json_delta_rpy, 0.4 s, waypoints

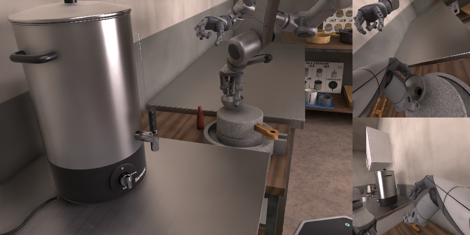R 530 -389 1126, 27 81 -53, 88 2 48, 47, tips 13 19 134, 26 82 136, 7 83 136, -11 43 71. L 492 -182 954, 0 -1 -100, -9 100 -1, 72, tips 11 -6 134, 26 -95 136, 8 -96 135, -11 -46 60. Base. Camera 787 820 1366, -8 -90 -42, -99 11 -5

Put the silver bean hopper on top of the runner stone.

{"right": {"position": {"x": 0.5, "y": -0.8, "z": 0.6}, "rotation": {"roll": 0.6, "pitch": 0.1, "yaw": -0.3}, "grip": 0.46, "thumb": {"thumb_x": 0.5, "thumb_y": 1.0, "thumb_z": -0.2}, "index": {"index_x": 0.0, "index_y": 0.1, "index_z": 0.0}, "middle": {"middle_x": 0.0, "middle_y": 0.1, "middle_z": 0.0}, "ring": {"ring_x": 0.0, "ring_y": 0.1, "ring_z": 0.0}}, "left": {"position": {"x": -0.1, "y": 0.4, "z": -0.4}, "rotation": {"roll": 0.1, "pitch": 0.6, "yaw": 0.3}, "grip": 0.73, "thumb": {"thumb_x": -0.2, "thumb_y": 2.1, "thumb_z": -0.1}, "index": {"index_x": 0.0, "index_y": -2.2, "index_z": -0.1}, "middle": {"middle_x": 0.0, "middle_y": -1.0, "middle_z": 0.0}, "ring": {"ring_x": 0.0, "ring_y": 0.0, "ring_z": -0.1}}, "base": {"forward": 0.0, "left": -0.1, "turn_left": 0.0}}
